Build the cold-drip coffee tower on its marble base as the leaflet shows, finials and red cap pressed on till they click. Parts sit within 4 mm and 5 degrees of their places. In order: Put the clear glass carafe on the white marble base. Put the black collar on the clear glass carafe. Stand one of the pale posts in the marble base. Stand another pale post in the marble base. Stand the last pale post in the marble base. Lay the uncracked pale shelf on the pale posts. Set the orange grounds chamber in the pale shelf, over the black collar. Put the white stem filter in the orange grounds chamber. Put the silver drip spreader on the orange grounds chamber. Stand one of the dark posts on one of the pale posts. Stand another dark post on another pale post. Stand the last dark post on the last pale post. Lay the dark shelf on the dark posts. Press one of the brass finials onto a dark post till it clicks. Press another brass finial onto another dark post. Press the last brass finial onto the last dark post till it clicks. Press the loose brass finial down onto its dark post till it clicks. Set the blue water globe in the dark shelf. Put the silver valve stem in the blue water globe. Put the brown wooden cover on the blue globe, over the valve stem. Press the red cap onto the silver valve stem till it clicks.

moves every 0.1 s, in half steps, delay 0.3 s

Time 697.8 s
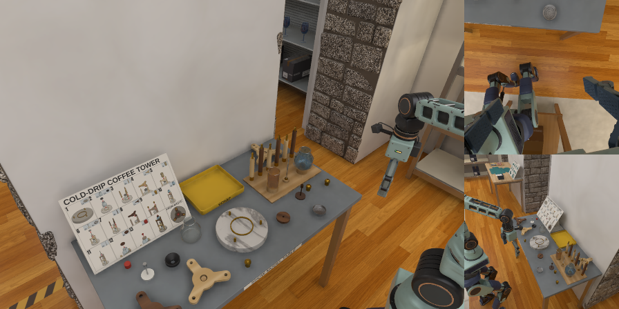C538 R621681446500600501554500584138e634593361

hold
B504498500
B514493500
B527486500
B539480500
B548476500
B552475500
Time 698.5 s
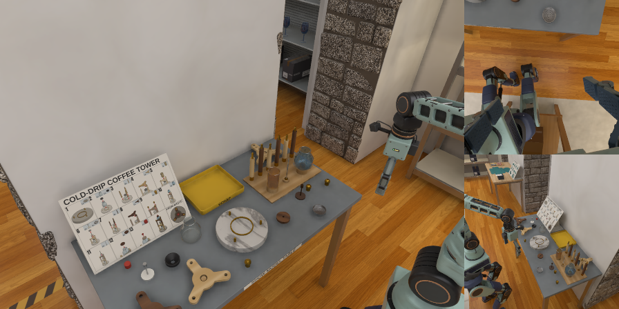C538 R619681449499600501554499584138e633593363

B552475500
B547477499
B539480499
B526486500
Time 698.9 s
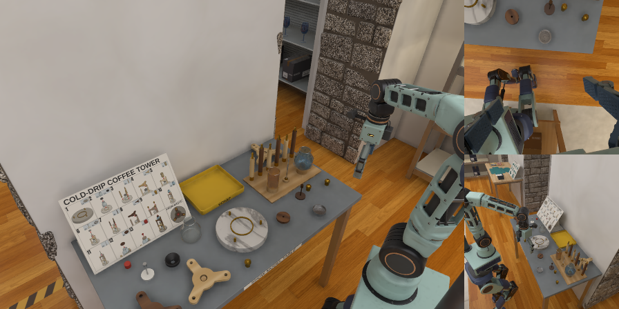C538 R607681470500600501554500584138e622593381

B514493500
hold
hold
hold
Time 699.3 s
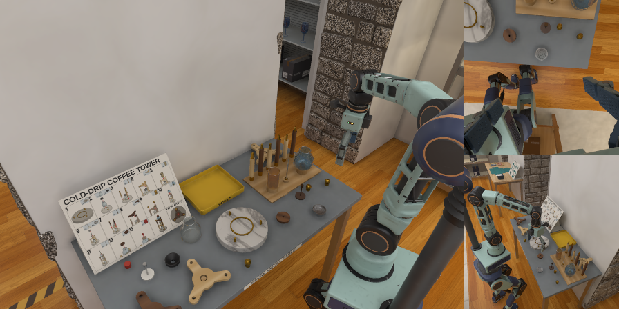C538 R598681485500600500554500584138e611593398

hold
hold
hold
hold
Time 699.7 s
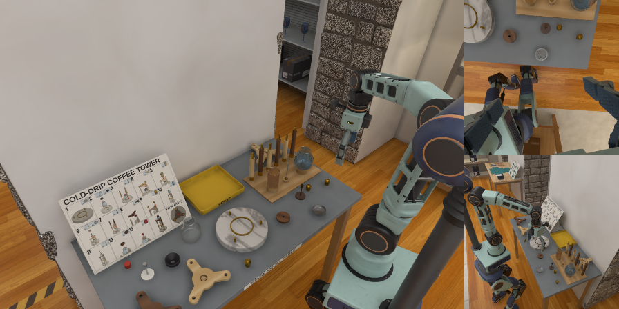C538 R598681484500600501554500584138e611593399

R495500503
R487498510
R472496518501502498500
R454494527503504497500
R438494534504504495500
R423496540505504497500
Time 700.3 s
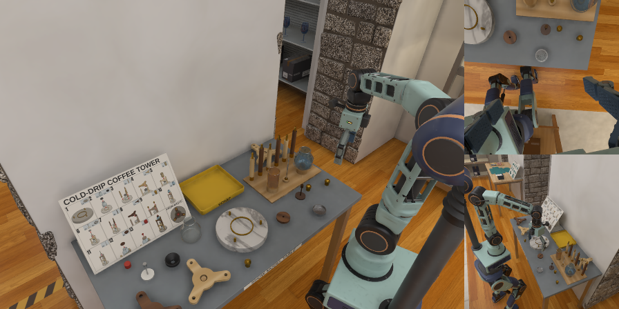C538 R597681485500600501554500584138e610593400

R405498543505502497500
R388502542504502498500
R366510540506502499500
R353520534507502498500
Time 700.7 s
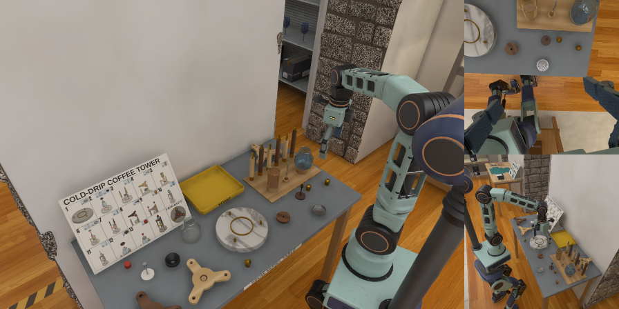C538 R584679492503600503556496583138e601593406

R342528522506502499500e401526532
R330538508504500501500e397534524
R320546494e398540520
R320558479503498503500e400546514
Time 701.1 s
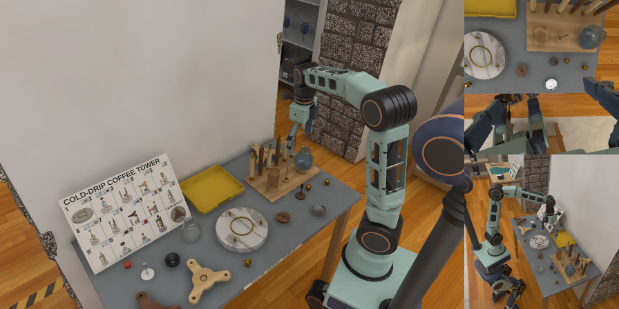C538 R556681501505600506558492581138e583596416

R323568463502498504500e404550504
R327576445501498506500e409556497
R340580436499498507500e415558492
R352582427496498507500e422560488
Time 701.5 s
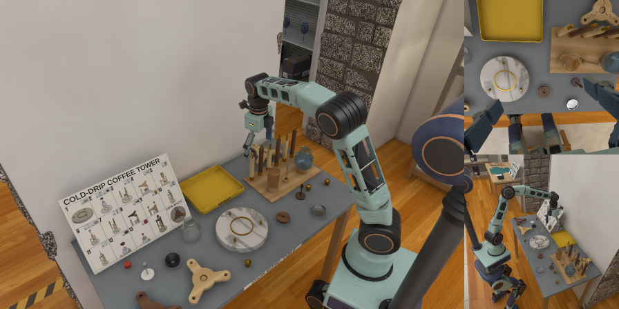C538 R518691500505600508557491581138e560605421

R372580423495498506500e432558485
R390578420495498503500e442556483
R409570425495498503500e452550483
R425562430495500503500e462542484
